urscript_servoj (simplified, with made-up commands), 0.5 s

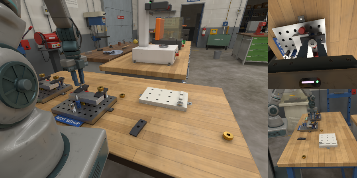R joints -11 26 5 121 -4 33 -51, 472 110 102, 1 0 -100, 94 -34 1, 25. Torso joints 542. Base. Camera -71 -238 342, 89 13 -44, 13 -99 -3
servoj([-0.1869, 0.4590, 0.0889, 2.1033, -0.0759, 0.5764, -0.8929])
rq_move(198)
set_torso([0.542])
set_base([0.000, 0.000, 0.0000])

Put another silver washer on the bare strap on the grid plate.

servoj([-0.2128, 0.4708, 0.0584, 2.1063, -0.0542, 0.5593, -0.9121])
rq_move(254)
set_base([0.000, 0.000, -0.0002])
